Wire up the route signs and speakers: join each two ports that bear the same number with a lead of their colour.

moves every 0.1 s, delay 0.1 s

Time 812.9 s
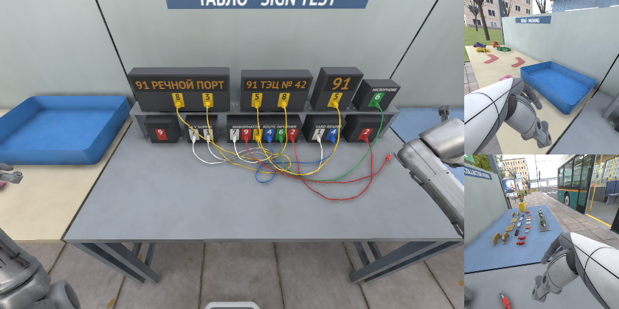C546 R666610356524577559593500462015t516529622i517573624m507547580r489544571e637603255 L360595328528577558590500457015t516472622i518427624m507453580r489456571e398634259 E500546

R501522523t500501500i500499500m499500500
R501528531
R501535537501499499500e485507527
R500539538e483506528
R500540532e482507526
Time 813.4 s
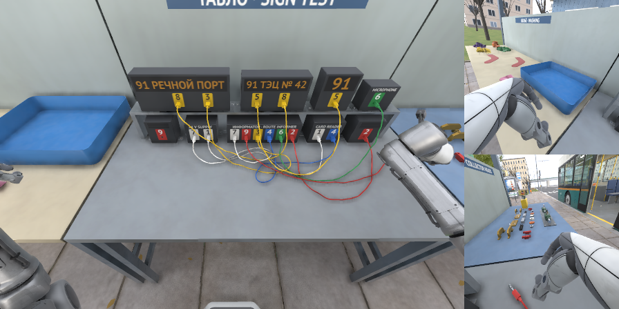C546 R667623370524577559593500463013t516530622i518572624m506547580r489544571e632606265 L360595328528577558590500457015t516472622i518427624m507453580r489456571e398634259 E500546

R500537525
R500529516
R500519510
R500508504
hold
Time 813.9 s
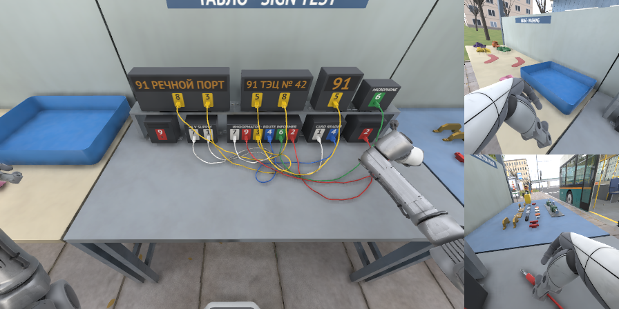C546 R667640383524577559593499463013t516530622i518572624m506547580r489544571e624609275 L360595328528577558590500457015t516472622i518427624m507453580r489456571e398634259 E500546

hold
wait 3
R501499499
hold
hold
hold
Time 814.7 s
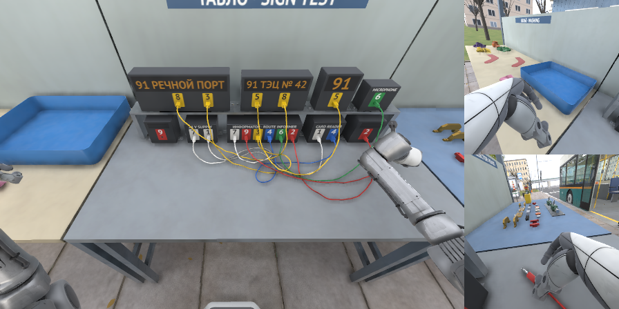C546 R667641383524577560593500463013t516530622i518572624m506547580r489544571e624610275 L360595328528577558590500457015t516472622i518427624m507453580r489456571e398634259 E500546

R500506505
R502514510
R502517512
R502517511
R502516507
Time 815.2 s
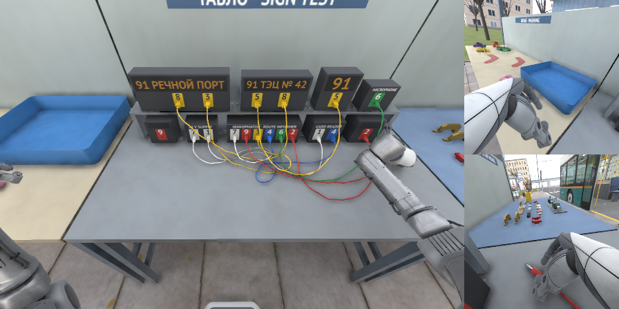C546 R668647387524577560593500463013t516530622i518572624m506547580r489544571e621610279 L360595328528577558590500457015t516472622i518427624m507453580r489456571e398634259 E500546

R503512503
R502507500
R500503499500500501500
hold
hold
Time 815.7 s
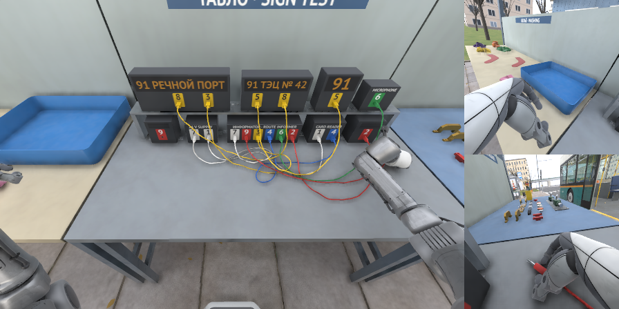C546 R670651389524577560593500463012t516530622i518572624m506547580r489544571e618610282 L360595328528577558590500457015t516472622i518427624m507453580r489456571e398634259 E500546

Rt500501501i500498500
Rt500504500i500495500
hold
R501502498t500504500i500495500
Rt500504501i500495501
hold
